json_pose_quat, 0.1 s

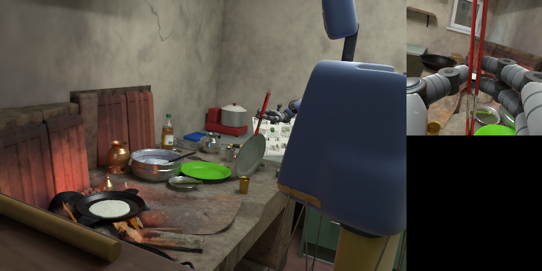R 711 -492 397, -3 99 11, 98 1 17, 9, tips 0 -16 175, 15 15 177, -15 15 175. Base. Camera -497 1236 748, 68 -70 -23, -70 -71 8
{"arm": {"position": [0.711, -0.492, 0.397], "rotation": [0.487, -0.420, -0.518, -0.563], "gripper": 0.009, "thumb": [0.000, -0.016, 0.175], "index": [0.015, 0.015, 0.177], "middle": [-0.015, 0.015, 0.175]}, "base": [0.000, 0.000, 0.000]}

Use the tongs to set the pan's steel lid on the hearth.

{"arm": {"position": [0.668, -0.493, 0.386], "rotation": [0.462, -0.391, -0.540, -0.584], "gripper": 0.000, "thumb": [0.000, 0.001, 0.167], "index": [0.015, 0.000, 0.171], "middle": [-0.015, 0.001, 0.169]}}
